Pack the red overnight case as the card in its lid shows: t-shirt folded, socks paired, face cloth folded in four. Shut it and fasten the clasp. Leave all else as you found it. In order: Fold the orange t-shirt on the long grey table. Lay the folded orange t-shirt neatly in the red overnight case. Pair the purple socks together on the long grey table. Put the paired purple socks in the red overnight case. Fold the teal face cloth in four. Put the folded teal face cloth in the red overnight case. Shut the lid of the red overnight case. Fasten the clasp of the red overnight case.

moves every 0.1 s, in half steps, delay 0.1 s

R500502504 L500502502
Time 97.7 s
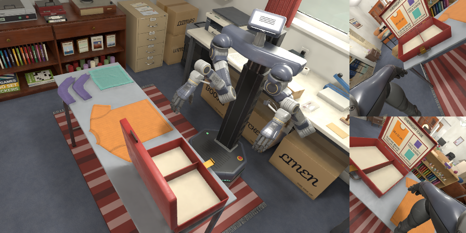C543 R540721508500600500430500428096t515488623i521606624m504606625r487607622l472604602e607724550 L643732467500600500570500572096t515512623i521394624m504394625r487393622l472396602e718733503

R500496502 L500496502
R500484502e498476498 L500484504e500476494
R500468504e498460498 L500468504e500460496
R502454504e498450496 L502454502e500450494
R502448504e496446494 L502448502e499444486
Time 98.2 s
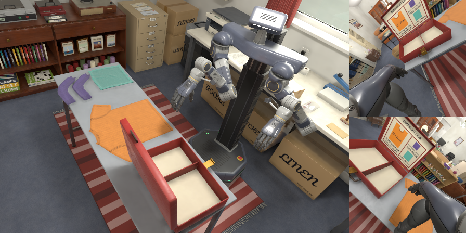C543 R540714508500600500430500428096t515488623i521606624m504606625r487607622l472604602e607717549 L643725467500600500570500572096t515512623i521394624m504394625r487393622l472396602e718726503

R500454502e496450496 L500454502e499450490
R500460502e498452498 L500460504e498452494
R500460502e498452498 L500460504e500452494
R500462504e498454498 L500462504e500454496
R500472504e500462502 L500470502e500462502
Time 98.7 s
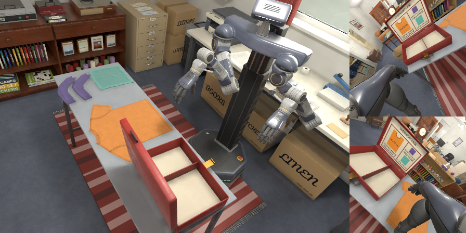C543 R540702508500600500430500428096t515488623i521606624m504606625r487607622l472604602e606705549 L643713467500600500570500572096t515512623i521394624m504394625r487393622l472396602e718714502

R500488504e502476502 L500486502e500476504
hold
hold
R500500502
hold
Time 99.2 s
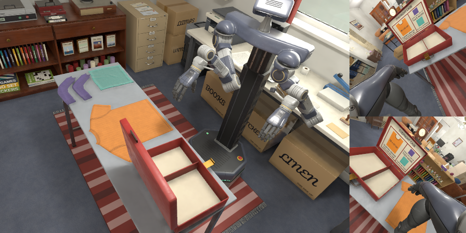C543 R540700508500600500430500428096t515488623i521606624m504606625r487607622l472604602e607702550 L643711467500600500570500572096t515512623i521394624m504394625r487393622l472396602e718711504

hold
B503498499
B510493497
B519488494
B528482491
B535477488
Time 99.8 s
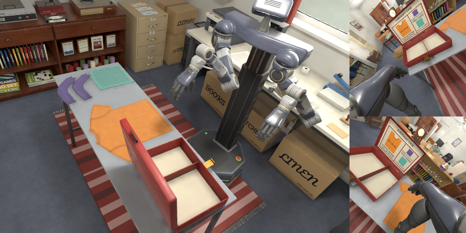C543 R533700508500600500429500429096t515488623i521606624m504606625r487607622l472604602e597702548 L636711466499600500571500571096t515512623i521394624m504394625r487393622l472396602e707711500

B542473486
R498502502 B547470485
B551467484
B553465482
B555463481
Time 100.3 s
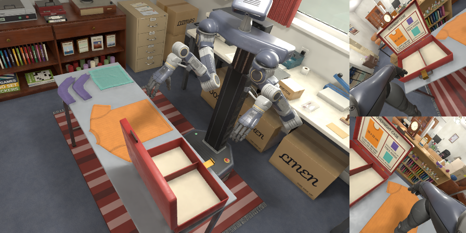C543 R498700508500600500425500434096t515488623i521606624m504606625r487607622l472604602e564702545 L598711460500600500575500567096t515512623i521394624m504394625r487393622l472396602e671711490

B556463481
B555464482
B553466483
B549468484
B544471485
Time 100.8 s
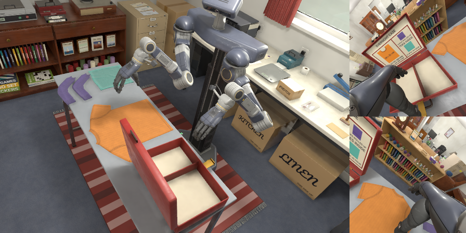C543 R457700512500600500421500439096t515488623i521606624m504606625r487607622l472604602e526702544 L553711457500600500579500561096t515512623i521394624m504394625r487393622l472396602e629711482

B539475487
B532479489
B524484492
B516490495
B508495498
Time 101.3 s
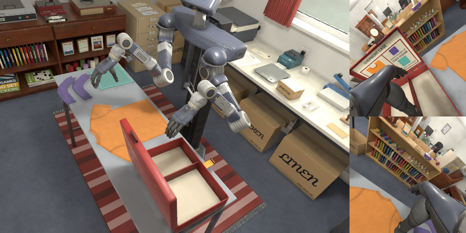C543 R432700515500600500418500442096t515488623i521606624m504606625r487607622l472604602e506702544 L526711457500600500582500558096t515512623i521394624m504394625r487393622l472396602e606711479

hold
hold
hold
hold
hold
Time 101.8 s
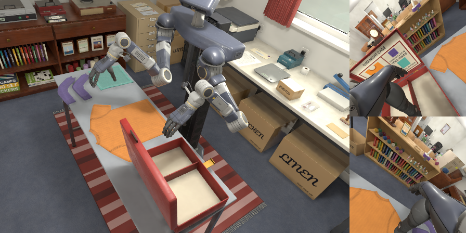C543 R432700515500600500418500442096t515488623i521606624m504606625r487607622l472604602e505702544 L526711456500600500582500558096t515512623i521394624m504394625r487393622l472396602e606711479

hold
hold
hold
R506506498500498500500m500499500 L500502506500504500500m500501500r500501500
R506510494500494500500t500501500m500499500r500499500l500499500 L495502508500508500500t500499500m500501500l500501501
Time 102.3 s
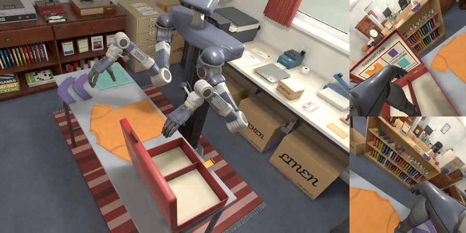C543 R431700515500600500418500442096t515488623i521606624m504606625r487607622l472604602e505702544 L526711456500600500582500557096t515512623i521394624m504394625r487393622l472396602e605711478

R509512493500492500500t500505502i500497501m500499500 L495502508500510500500t500495502i500503501r500501500
R511512493500492500500t500501501i500498501m500498500r500498500l500499501 L497502510500510500500t500498501i500502501m500502500r500502500
R511514493500492500500 L497502510500512500500
R513514491498492500500t500499500i500499500m500498500r500498500l500499501 L497502512500514500500t500499500m500501500r500502500l500501501
R515516489498490500500 L495504512500514500500t500499500i500501500m500502500
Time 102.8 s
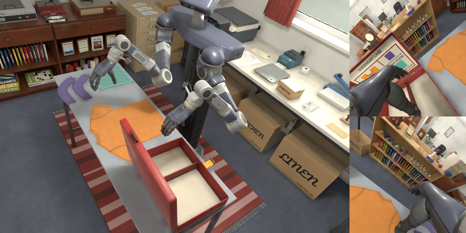C543 R434703513500600501423500437096t515490624i521603625m504604625r488604622l472603603e507705545 L524711458500600500587500549096t515509624i521397625m504396625r488396622l472397603e605712478

R515518487500488500500t500502501r500498500l500499501 L495506514500516500500t500498500i500502500m500503500r500502500
R515522485500488500500i500502499m500498500 L495506516500518500500t500494501m500502500l500501501
R517522483500486500500t500503501i500501499m500497500r500497500l500498501 L495508518500520500500t500498500m500503500r500503500l500502501
R521524484500486500500t500508502m500498500r500498500 L495510518498522500500t500495501i500496499m500501500l500501501
R521528482500484500500t500503500i500504499m500497500r500497500 L493510520500524502500t500488502i500499500m500504501r500504500l500502501
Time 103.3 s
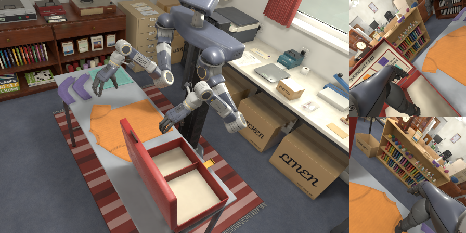C543 R438708508500600501431500428092t515492624i521597627m504601625r488601622l472601604e510708547 L523713462500600500594499533088t515505624i521403627m504399625r488399622l472400605e604714479

R524530478498482500500i500503498m500497500 L492512523500524502500t500499500i500498499m500503500l500502501
R524532476498480500500t500500499m500496500r500496500 L494516526500526500500t500500499i500499499m500505500r500504500l500503501e500500500
R526534476500480500500t500501499i500498499m500497500 L494518528500530500500r500503500
R528538474500478500500t500504500i501500500r500496500l500496502 L494520530500532500500t500498499i500501498m500505500r500505500l500502501
R528540472500476500500t500515501i500493501m500495500l500495502e511510509 L494524532500532500500t500497500i500497499m500501500r500502500l500499500
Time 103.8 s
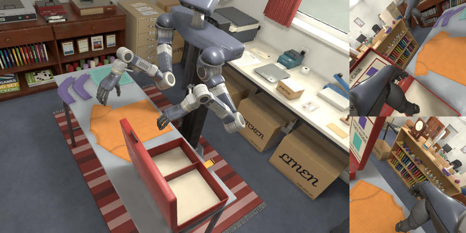C543 R445717501500600501445501416085t515497624i521598625m504597625r488597622l472600604e512713551 L521716468500600500600500507081t515501624i521404627m504405625r488404622l473407608e603716481

R528542472498476500500t500505500i500495500m500495500r500496500l500498501e512508507 L493528534500534500500t500487501i500501500m500504500r500502500
R528544472498476500500i500496500 L493528536500536500500t500497500i500501499m500504500r500504500l500502501
R528544472500476500500t500499499i500498499m500496500r500495500l501495502 L495530538500536500500t500496500i500509499m500505500r500505500l500505502
R530546472500476500500t500501500i500500499m500499500 L495532540500536500500m500505500r500505500
R530546472498474500500t500511500i500495500m500497500r500495500l501493503 L495534540500536500500t500497500i500509500m500505500r500505500l500505501
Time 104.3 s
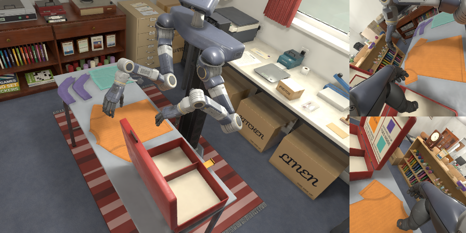C543 R453729492500600501466501406072t515504624i521592625m504591625r488591622l472595607e514717554 L519724477500600500597500474069t515494625i521409626m504411625r488410622l473409609e601721484

R528548472498474500500t500503500i500496500m500497500 L495534542500536500500i500504500m500505500r500505500
R526548472500476500500t500505500i500495501m500498500r500496500l500496501 L495536542500534500500t500497500i500502500m500501500r500506500l500504500e496506506
R526546472500478500500t501515499i500490500m500494500 L499538542500528500500t500486499i500506500m500503500e499508512
R526544474498480500500t500501500i500495500r500496500l500496500 L503542544498522500500t500497500i500504500m500505500r500505500l500504500
R526546476498480500500m500495500 L505546546500520500500t500497500i500504500
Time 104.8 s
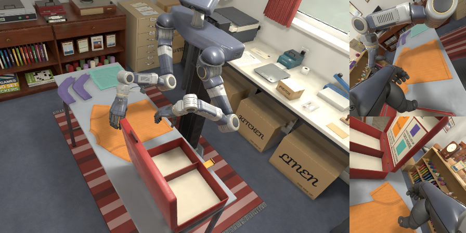C543 R460741483500600500488500401053t516517624i521583626m504586625r488586622l473587609e514720557 L518734488500600500584500446053t515485624i521417626m504416625r488418622l473416609e600725489

R524544478500480500500t499495500i500499500m500496500r500496500l500497500 L508548549500520500500t500499500i500505500m500505500r500505500l500504500
R522542480500482500500i500499500 L512552549500518500500t500497500i500502500m500501500
R519540481498484500500t500502500i500497500m500497500r500497500l500497500e498498496 L512552549500516502500t501487498i500506499m500503499r500504500l500504500e526502532
R517538481498486500500t500506500i500496500e498496496 L513550547500516502500t500499500i500502500m500501500e537482515
R517536481498486500500t500502500i500497500m500498500r500498500e494496496 L515550543500514500500t500491498i500507499m500504499r500503500l500504500e547462489
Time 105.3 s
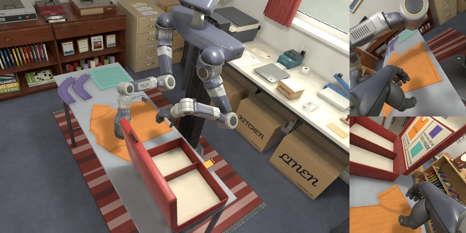C543 R466753477500600500506500400052t515513624i521580625m504580625r488581622l473583609e513720557 L520747500500600500573500432040t516478624i520424625m504422625r488424622l473421609e605727499

R515534485500486500500t500507500i500496500m500498500l500499500 L515550541500512500500t499502500i501503500m500503500l500502500e546448471
R515530487500488500500t499500500i500499500m500498500r500498500l500498500 L515546539500512500500t500497500m500501500r500503500l500503500e537448467
R513526489498490500500t500504500i500497500 L513540537500510500500t501489498i500506499m500503500e524460474
R511524491498490500500t500499500i500499500r500498500l500498500 L511538535500510500500t500500501i500502500m500504500r500502500l500502500e514468477
R509524493500490502500i501500500m500499500 L510534531500510500500e508472475
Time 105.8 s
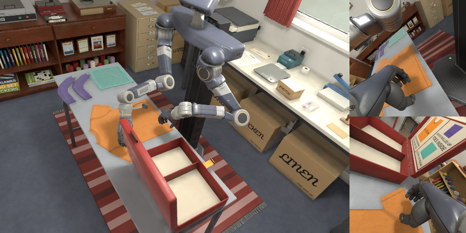C543 R471761472500600500518500402043t515519624i521576625m504578625r488579622l473580609e511720556 L524759511500600499565499424029t516471623i521430625m504425625r488427622l473425609e614716492

R509520493500492502500i500501500m500498500r500498500l500499500 L510532527500508500500t499500500i500501500m500501500r500502500l500502500e504470470
R508518495500494500500 L508528525500506500500t501490498i500505500m500501500e502472470
R506516494498494500500i500499500m499500500l500499500 L508526523502506500500t500501500i500499500m500499500r500502500l500502500e498472468
R506516494498494500500t500501500i500499500m500499500 L508524523502506500500t500498500i500501500m500502500e494474467
R506516496500494500500 L506522521500506500500t499507502i500498501m500503501e492478469
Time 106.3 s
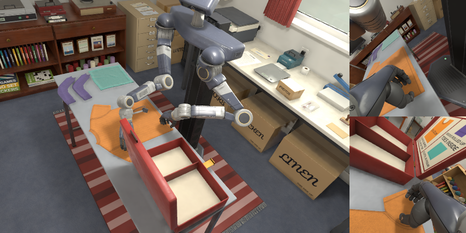C543 R473766470500600500525500403044t515518624i521576625m504576625r488577622l473579609e509719556 L526767517500600500559500419026t516471623i521432625m504428625r488430622l473428609e614708484

L503514512e495486480
hold
R502500502
hold
hold
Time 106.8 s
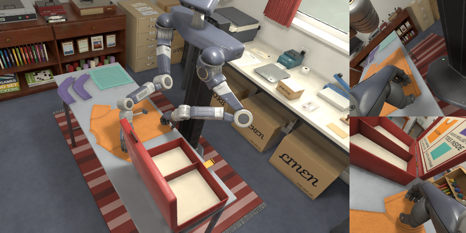C543 R473768469500600500527500404042t515518624i521575625m504575625r488577622l473578609e509719556 L526769519500600500558500418029t515475625i521431626m504431626r488430622l473428609e613707482

R500502502
L500502504
hold
L502502504
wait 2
L500502502
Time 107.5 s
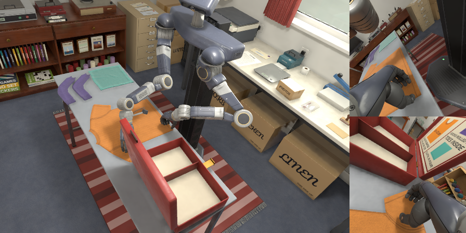C543 R473768469500600500527500404042t515518624i521575625m504575625r488577622l473578609e509719556 L527769519500600500558500418029t515475625i521431626m504431626r488430622l473428609e613707482

R500502502 L500504502
R500506500 L500506502e497490488
R500510496 L500508504e495484482
R502512494 L502512502e493484481
R502516494 L502516502e493486481
R502520494 L500518502e493490485
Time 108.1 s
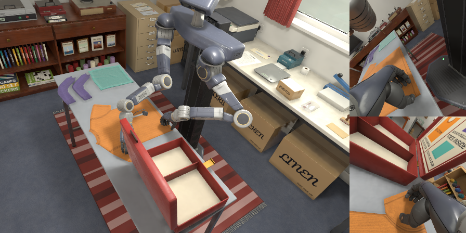C543 R474771468500600500527500404042t515518624i521575625m504575625r488577622l473578609e508719555 L527772519500600500558500418029t515475625i521431626m504431626r488430622l473428609e611704478

R501518492 L500518502e493490485
R502518494 L500516502e495490486
R502516496 L500512502e495490488
R502512498 L502510502e497494492
R500506498 L502510502
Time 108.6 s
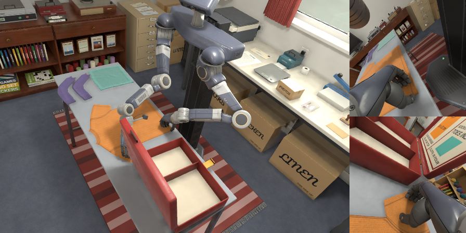C543 R474775466500600500527500404042t515518624i521575625m504575625r488577622l473578609e506718554 L526775519500600500558500418028t515475625i521432626m504432625r488430622l473428609e609703475

Li500499500m499498500
Li500498500
hold
L502508500498500500500m500497500
Ri500501500m499501500 Li500497501m500497501
hold
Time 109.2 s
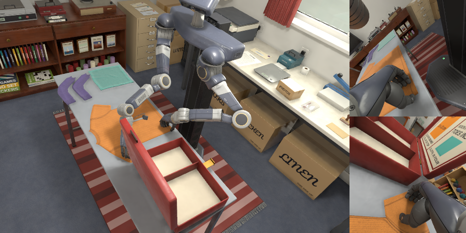C543 R474775466500600500527500404042t515518624i521575625m504575625r488577622l473578609e506718554 L526775520499600500558501418029t515475625i521432625m504431625r488430622l473428609e609703475

Lt501501499
Rm500501501 Li501497500
hold
Ri500502500 Li501496500
Li500498501r500503500l500503500
Rt500504500i500499500m500499500r500493500l500493500 Lt500490499i500504500m500502500r500505500l500505500
R500504504502500500500t501514498i500493499m500496499 L500506502t501478495i499510498m500505499
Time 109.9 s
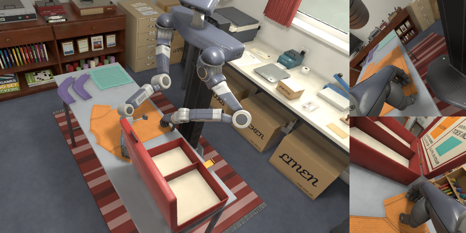C543 R474775466500600500527500404042t515518624i521575625m504575625r488575622l473577609e506718554 L526775520499600500558501418028t516475624i521431625m504431625r488433622l473431610e609703475

R500504506t502524494i500487498m500493498 L500508502t503468488i499516495m500508497
R499504508502500500500t503533489i499482496m501490497r500497500l500497500 L500508502i499515495m500509497r500503500l500503500
R501504508502500500500t502526490i499484496m501490498r500496500l500496500 L500504504t502486494i500511497m500507499r500504500l500504500
R499502508t501513495m500492499r500494500l500494500 Lt501491497i500509498l500504500
R499500508t500504500i500494499m500494500r500494500l500494500 L500504506t501488495i500511497m501503500r500504500l500504500
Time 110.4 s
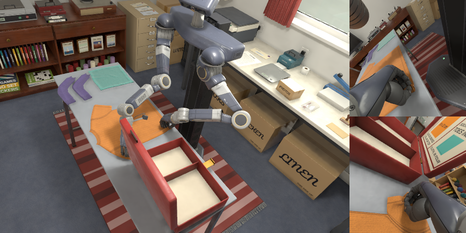C543 R474775467499600502526502404000t517550616i520559622m504562623r488566622l473568609e506718554 L526775520500600500558500418000t517454619i521440623m504441623r488438622l473436610e609704475

R499500508t500501501i500494499r500494500l500494500 L498504506t501490496i500511497m501503500r500504500l500504500
R500502506t500501501m500497500r500495500l500495500 Ll500504500
R498502506t500498502i500497500m500498501r500495500l500496500 L500506504t500492497i500510497r500503500
R498502506t500500501i500495499l500497500 L500506506t501488495i499512496m500504499l500502500
R499502508i500495499m500498500r500497500l500497500 L500506506r500502500
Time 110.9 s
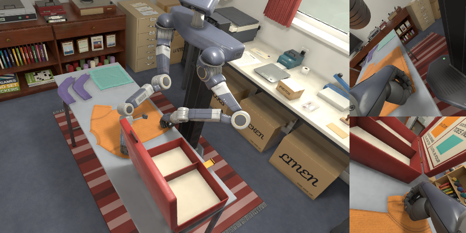C543 R473775468499600501526502404000t516548619i521558624m504558624r488558622l472561609e506719555 L525775521500600500558500418000t517455620i521442624m505443623r488443622l472441610e608704475

R499502508t501508497i500491497m500496499r500497500l500497500 L500506506t502483492i499514495m500505498l500501500
R499502508 L498506506t502481491i499515495m500505498r500502500l500501500
R500502506t502514494i499488496m500495499l500498500 L498506506m500505498l500501500
R500502506t503515493i499486495m500495499r500498500 Lt502480490i499516494m500506498l500502500
R497502508t503515492i499485494m500495498l500498500 L498506504t503479490i500517494m500507498r500502500
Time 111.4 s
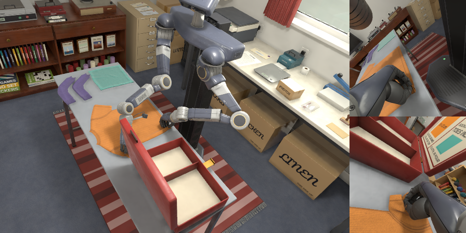C543 R473775469499600501526502404000t516551618i521557624m504554623r488555622l472557609e507720556 L525775522500600500558500418000t516455620i520442625m504444624r488445622l472443610e608705475

R497502508t503515492i499484494m500495498r500497500l500497500 L498506506l500502500
Rt499490506i500498501m500499502r500495500l500495500 Lt503478489i500517493
Rr500495500l500494500 Lt502477489i499518493m500507497r500502500l500502500
Rt500492505i500496501m500498502r500494500l500495500 Lt502477488l500502500
Rt500498503i500494500m500496501 L502508502
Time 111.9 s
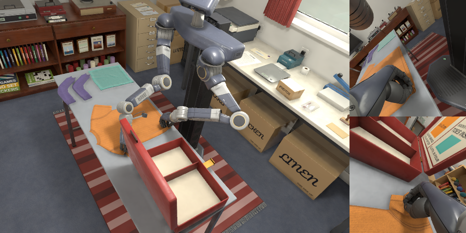C543 R473775470499600501526501404000t515543624i521556626m504552625r488549622l472551610e507720556 L524775522499600500558500418000t518455621i523443625m504446624r488448622l472446610e607705475

Rt500503501i500494499m500495500 Lt502476488i496518492m501507497r500502500l500502500
R502506504t500504500i500492498m500495500
Rt501511496i499491497m500496498
R500506504t503526489i498483493m501491495 Lt504476487i500520492m501508496
Rt505537481i497477489m502488493
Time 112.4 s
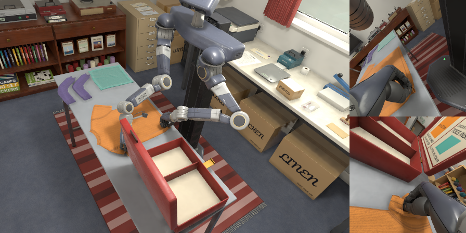C543 R473775470499600501526502404000t514545625i520552626m504548625r488547622l472549609e507720556 L525775522500600500558500418000t515455622i518443625m504445625r488450622l472448610e607705475

Rm501490495
hold
Rt506532483
Lt504475487
hold
R502504502 Ll500501500
R502500502 L500506500m501509496r500501500
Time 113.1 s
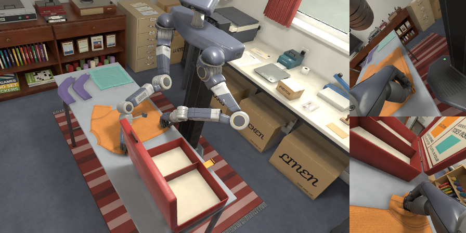C543 R472775470499600501526502404000t516548624i523553626m507547625r488547622l472549609e507720556 L524775522500600500558501418000t515455622i519443626m504445625r488450622l472448610e607705475

R502494502 L500502500
R500486504 L500498502
R498478506 L500492504i500521491
R495474508 L498488506
R493472512i496477489 L497486508i498518492m500510495
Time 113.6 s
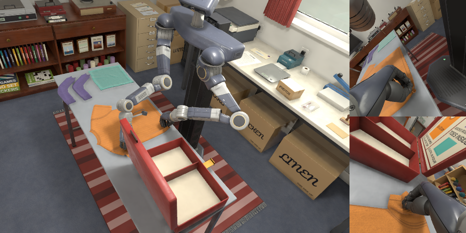C543 R472770471499600502527502404000t516548624i523553626m507547625r488547622l472549609e508721556 L524773522500600500558500418000t516447619i526452623m505446625r488451622l472449610e607705475

R493472514 L495486510i494509496r500501500l501501500
R493476514 L495488510m500509496
R491480513i496476489 L495492510t503483490
R493484514t499497501i499496499m497504500r500504500l500501500 L495494510i496511494
R495490512t499495500i499497499l500504500 L497494508
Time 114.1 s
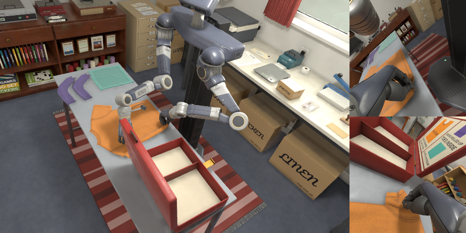C543 R470764474499600502526502404000t516547624i523554627m507547625r488547622l472549609e509721557 L523770524500600500558500418000t515447619i524452624m504446625r488452622l473450610e606706474

R495494508
L500500504i496510495
Rt501508497i499493497m500499500
R500500502t501508497i499496498m500499499
Rt501503499i500499500m499500500
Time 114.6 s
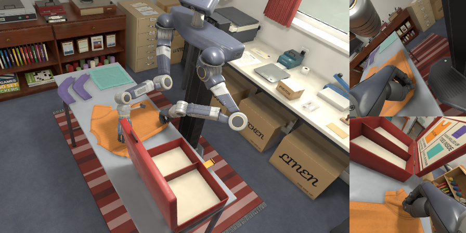C543 R469763475499600502527502404000t514543624i522550625m504550625r488551622l472553609e508721557 L522769525500600500558500418000t516447619i525453623m504446625r488452622l473450610e605706474

Rt501501499i500501500
hold
R502502504t501502499
Rm501500500
Ri500501500
hold
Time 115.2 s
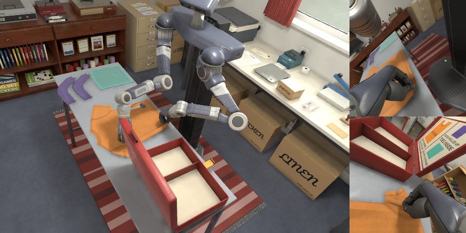C543 R469763475499600502526502404000t514541624i521549625m504550625r488551622l472553609e509721557 L522769525500600500558500418000t516447619i525453623m504446625r488452622l473450610e605706474

hold
hold
hold
Rt501503499
hold
hold
hold
Ri501502500
hold
Rt500503499
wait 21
Rt500502499
Ri501503501
Rt500502498i501503500
Rt500503498m500499500
Ri500501500
R502500500
R504502498i501504501
R504502494498500500500t500501500i501505501m500502500r500502500l500501500
